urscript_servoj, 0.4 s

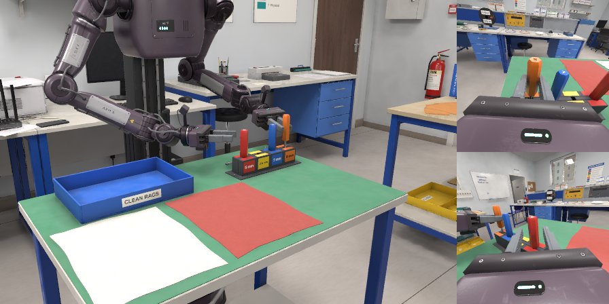R joints 2 34 -69 96 33 17 -155, 418 26 921, 76 64 5, 64 -77 0, 42. L joints -38 -3 10 114 -17 3 -1, 446 234 923, 97 -11 -20, -11 -99 0, 25. Torso joints 822. Base. Camera 1391 -730 1264, -76 58 -31, 61 79 1
servoj([0.0369, 0.5860, -1.1973, 1.6787, 0.5757, 0.2925, -2.7112]) # right
rq_move(158) # right
servoj([-0.6547, -0.0562, 0.1779, 1.9822, -0.2918, 0.0474, -0.0108]) # left
rq_move(198) # left
set_torso([0.822])
set_base([0.000, 0.000, 0.0000])

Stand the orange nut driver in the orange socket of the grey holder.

servoj([-0.6303, -0.0491, 0.1740, 1.8982, -0.2868, 0.1026, -0.0269]) # left
rq_move(255) # left
set_base([0.000, 0.000, -0.0001])
